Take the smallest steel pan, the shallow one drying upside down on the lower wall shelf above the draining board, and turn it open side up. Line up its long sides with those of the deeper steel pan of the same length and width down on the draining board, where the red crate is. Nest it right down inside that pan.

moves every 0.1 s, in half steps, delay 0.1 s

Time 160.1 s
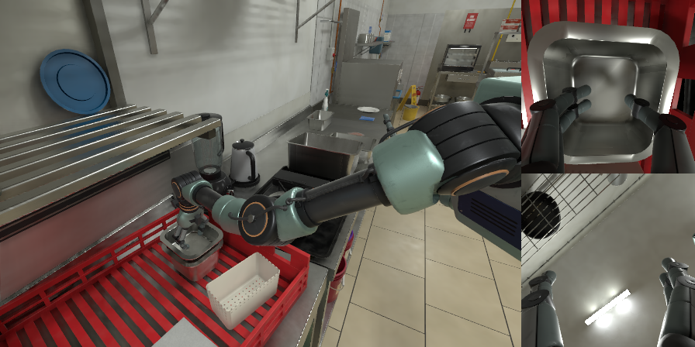C529 R623570470469405502511494401126t500417641i512581643m488582643e663604395 L443650420490598518565493576046t500532645i512469646m488468646e503583351

L514438506504504496500t500493498i500505499m500505499
L521438513507508493500t500485497i500511498m500511498
L532444519513514487500t500498500i500502500m500502500
L539450523517518483500t500504502i500499501m500499501
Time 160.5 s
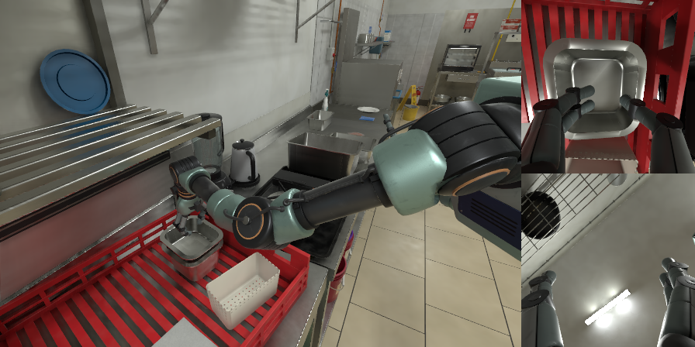C529 R623570470469405502511494401126t500417641i512581643m488582643e663604395 L446638423496597523568486572027t500521643i512476645m488476645e501581348

L545456526521522479500
L548464529524522479500t500505501
L548468526524520479500
L546472524524520479500
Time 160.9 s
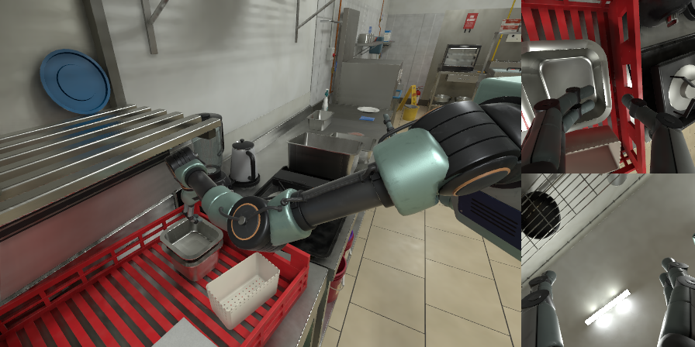C529 R623570470469405502511494401126t500417641i512581643m488582643e663604395 L456631429514592538574465557039t500529646i512473646m488473647e499580345

L538478519519516485500
L528484512514510489500
L520488506509506494500
hold
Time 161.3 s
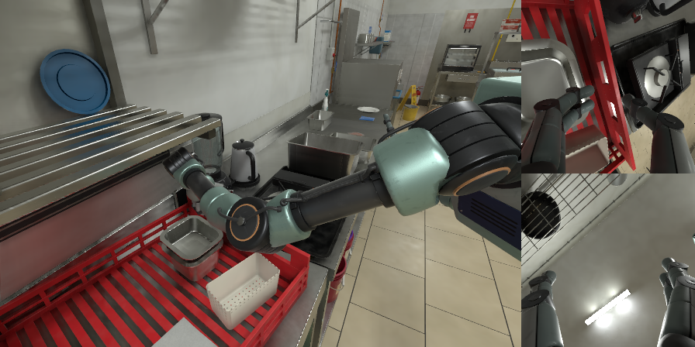C529 R623570470469405502511494401126t500417641i512581643m488582643e663604395 L462627433525585546575453546039t500529645i512473646m488473647e498580344

L504496499501502499500
hold
hold
hold
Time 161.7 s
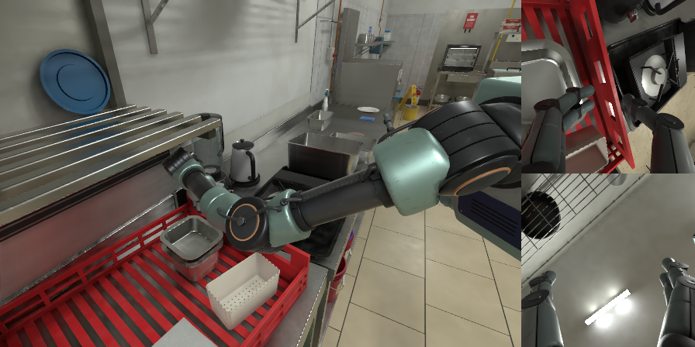C529 R623570470469405502511494401126t500417641i512581643m488582643e663604395 L462627433526585546575452545039t500529645i512473646m488473647e498580345

hold
hold
L504496499
hold
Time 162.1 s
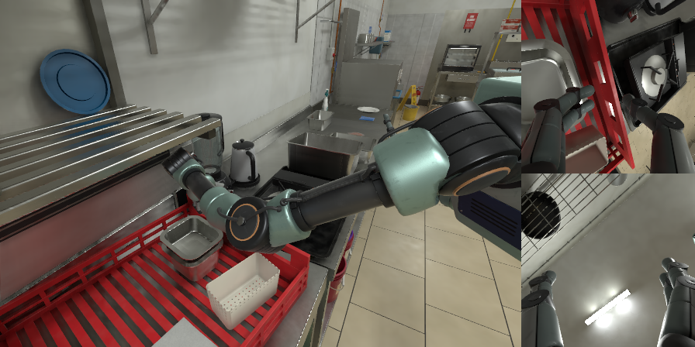C529 R623570470469405502511494401126t500417641i512581643m488582643e663604395 L462627433526585546575452545039t500529645i512473646m488473647e498580345

hold
hold
